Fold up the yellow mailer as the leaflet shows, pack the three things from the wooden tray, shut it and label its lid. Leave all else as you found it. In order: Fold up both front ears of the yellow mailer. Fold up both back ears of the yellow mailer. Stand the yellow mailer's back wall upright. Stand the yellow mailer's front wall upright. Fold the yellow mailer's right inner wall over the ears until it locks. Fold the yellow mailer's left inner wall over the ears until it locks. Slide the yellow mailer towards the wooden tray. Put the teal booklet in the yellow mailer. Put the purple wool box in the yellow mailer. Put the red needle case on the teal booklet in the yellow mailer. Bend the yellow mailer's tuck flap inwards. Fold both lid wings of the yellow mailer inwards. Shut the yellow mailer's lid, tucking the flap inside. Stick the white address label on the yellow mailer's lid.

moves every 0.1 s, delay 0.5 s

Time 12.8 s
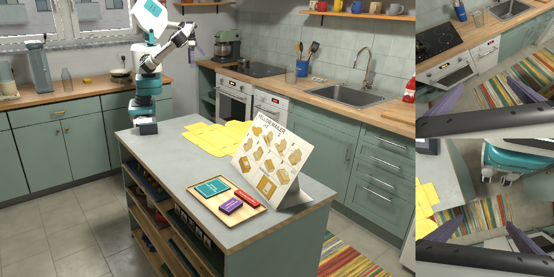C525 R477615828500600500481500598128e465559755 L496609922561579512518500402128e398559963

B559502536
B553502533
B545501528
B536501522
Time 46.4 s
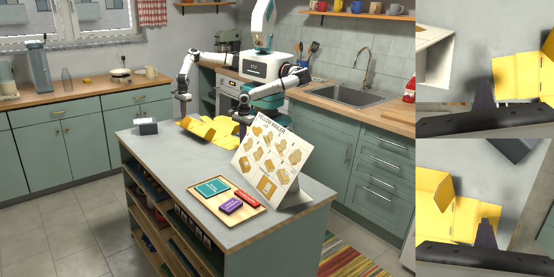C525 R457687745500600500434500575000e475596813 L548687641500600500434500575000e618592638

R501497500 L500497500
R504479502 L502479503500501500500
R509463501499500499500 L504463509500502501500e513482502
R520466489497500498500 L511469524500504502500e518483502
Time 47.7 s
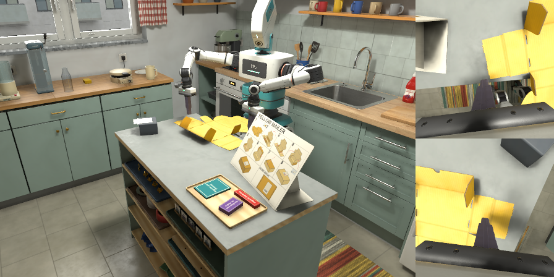C525 R472675732508599491435512575000e476591810 L560677662494600498443498582000e632586638

R522507452490500491500 L483511539499508504500
R520508452489500491500 L476512531499507504500
R521511453490500492500 L480509520500505503500e465502508
R522513456491500493500 L489504511e483500505
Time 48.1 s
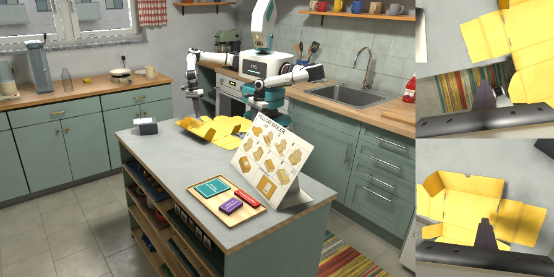C525 R487675714518597481436526572000e476594799 L567677683488599498454497588000e627584639

R521514460492501494500 L496501503
R518514466493501495500 L498501501
R512511477495500497500
R506506488497500499500
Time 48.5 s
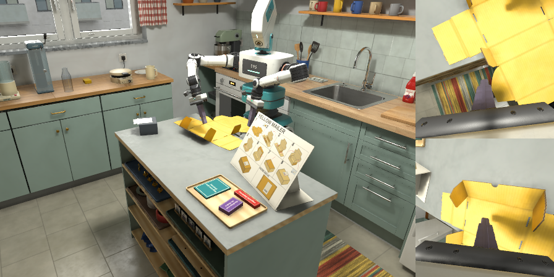C525 R497678693530590467441544567000e477603787 L560682699483598497464497593000e607586642

R502502495
hold
hold
hold
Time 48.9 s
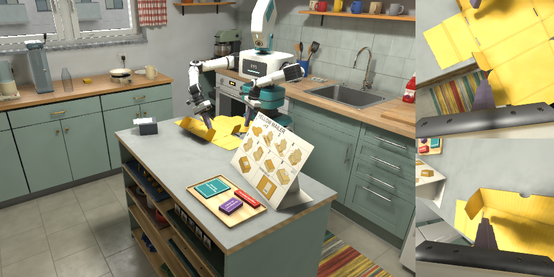C525 R506684677538583459445556562000e481612778 L558683700482598497465496594000e605586642

R491500511500502500500 L493500508500502500500
R484500520500503500500 L486500515500503500500
R485500518 L488500514500502500500
R492500509 L494500508500501500500
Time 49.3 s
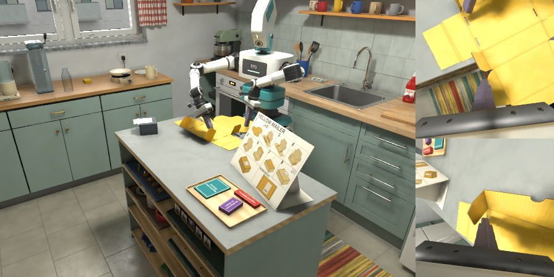C525 R507685675538582457446557561000e481612777 L558683700482598498465496594000e605586642

R498500503 L498500502
R499500501500501500500
hold
hold
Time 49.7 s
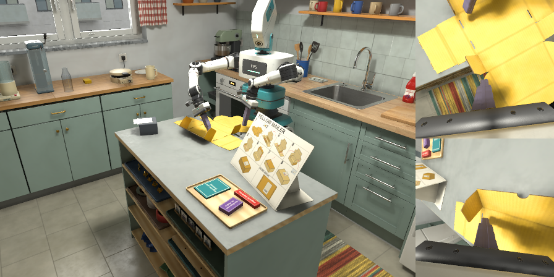C525 R501685681536582456447557563000e479612784 L554682705482598498468496595000e598586645

R500500500 L500500500
hold
R500497500 L500497500
R500478501 L499481499
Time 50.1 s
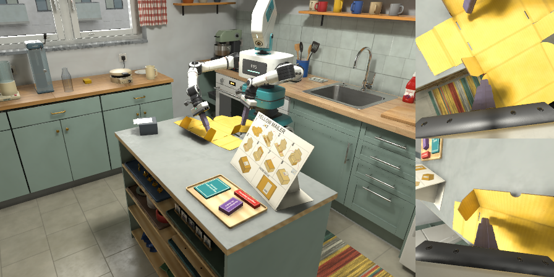C525 R501685682536582455448557563000e478612785 L553682705482598498468496595000e597586645

R498460503501500501500e497475505 L497465496e514476502
R491459516504499503500 L491466487500497498500
R483471530508500506500 L483477476501493497500
R476486539511500508500 L477488469502491496500
R473496545513500510500 L475494465501491495500
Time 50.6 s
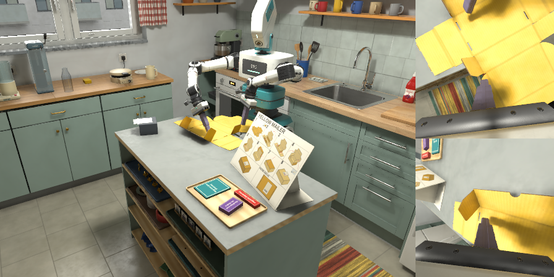C525 R501681682536582455448557563000e478610786 L553679705482598498468496595000e599584645

R472501548513500510500 L474498464501491495500
R471501549513500510500e500481519 L474500463501490495500
R471501549513499510500 L475501463501490495500
R471500549513499510500 L476501462501490495500e489503503
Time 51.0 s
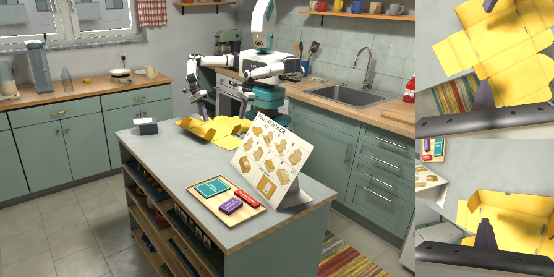C525 R494668693529589464444546569000e476598792 L547668696485599498460496592000e605579644

R471501549513500510500 L482502461500491496500
R470502547512500509500 L490504460500493497500
R470505545509500507500 L502507460500495498500
R469509543506500505500 L512510461500496499500
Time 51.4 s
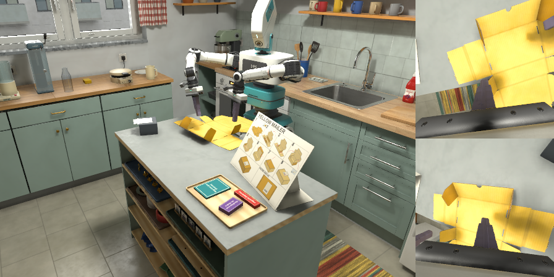C525 R482668714515597481438524575000e476590801 L535668680494600499447497585000e603582644

R468512541 L521513463
R469515539 L525515466
R471519536501500500500e502508523 L525520470
R474525531 L521525474
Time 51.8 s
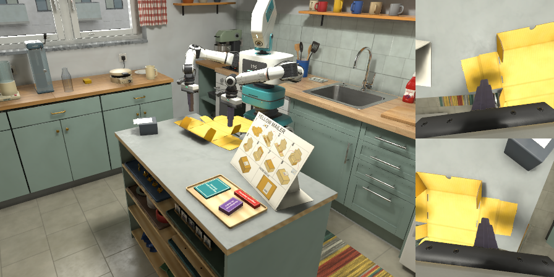C525 R469669735502600497437504577000e477588810 L531669663500600500438500578000e602585644

R483536520 L514534483
R493544509 L506540493
R498537501 L500534499
R501523497 L498522502
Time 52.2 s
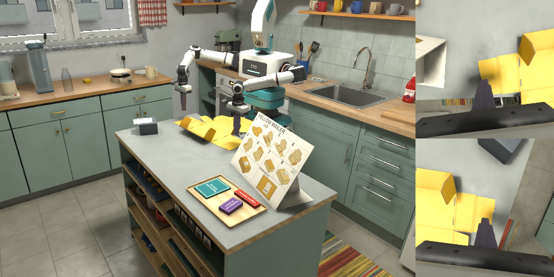C525 R456675752500600500437501577000e477591822 L541676648500600500437500577000e613589639

R506510493 L495510507e490501502
R509503490 L492503510
R507501492 L493501508
R505500494 L496500504
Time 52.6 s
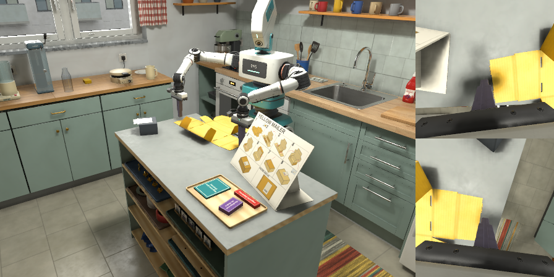C525 R451691757501600500437500577000e477598823 L544691644500600500437500577000e614596638

R505494493 L495494505
R506487492 L494486506
R507480491 L493480508
R509478489e501488499 L491478511
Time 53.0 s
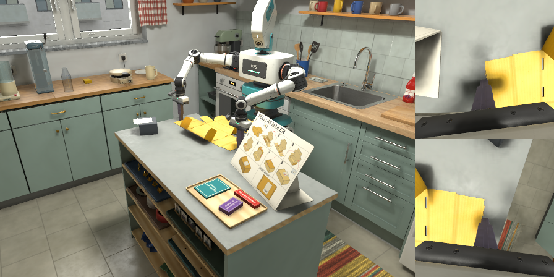C525 R453694756499600501437499578000e476599821 L543694646501600499436501577000e611596639

R513478484 L487478516
R516481481 L485481519
R508497490 L493497509
R496516504 L505516495
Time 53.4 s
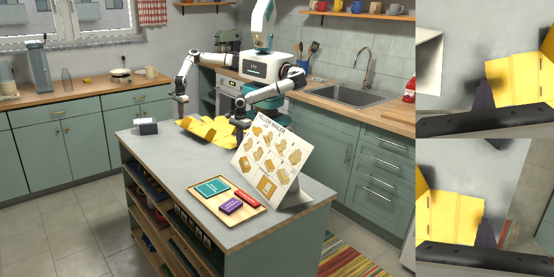C525 R454689755499600502437498577000e476597821 L542689646501600499436502577000e611594639

R489523513 L512524486
R489518513 L512519486
R492509510 L508508491
L504502497
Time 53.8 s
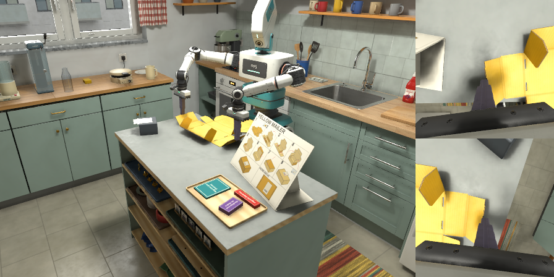C525 R456682751498600502437498577000e476593819 L539682650500600498436502577000e609591640

hold
hold
R504479501 L502479502
R509461500499500499500 L505461508500501500500
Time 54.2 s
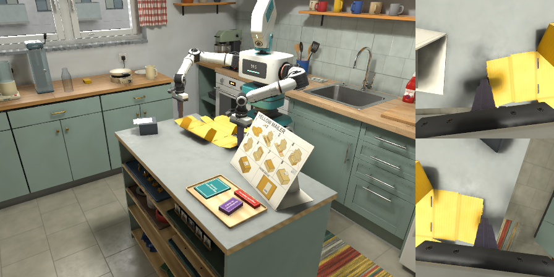C525 R452689757500600500437500577000e477597823 L544689645500600500437500577000e614595638

R520464488497500498500 L512467524499504502500e515481501
R529480474496500496500 L518487539499506503500
R533491464495500495500e497495483 L520497546500507503500
R535497461494500494500e497496481 L521499547500507503500
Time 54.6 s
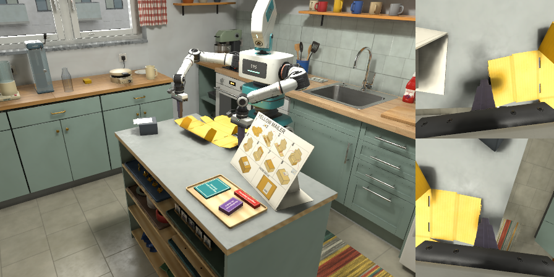C525 R452686757500600500437500577000e477596824 L544686645500600500437500577000e615594638

R535498460493500494500 L521500548500507503500
R534498460493500495500 L520500548500508503500
R533499459493500494500 L520500548500508503500
R532501458492500493500 L518501548500507503500e488495502
